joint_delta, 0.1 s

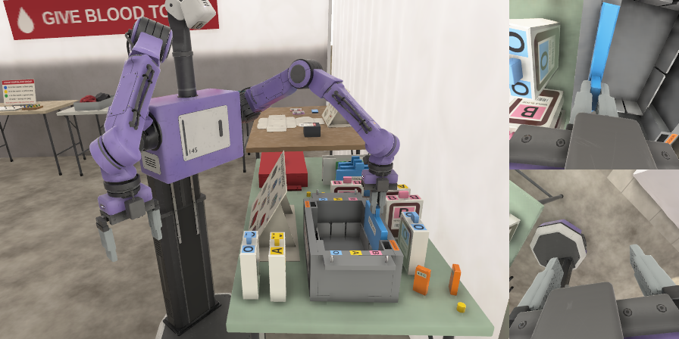R joints 157 -14 -37 124 48 -58 -39, 375 -406 323, 0 0 -100, 0 -100 0, 94. L joints 122 6 4 71 7 -60 -31, 609 262 209, 0 0 -100, -77 -64 0, 12. Torso joints 780. Base. Camera 1016 -671 724, -66 66 -36, 72 69 -5

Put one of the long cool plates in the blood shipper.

R501500499502500501498500 L483499500498495517495489 B500500500
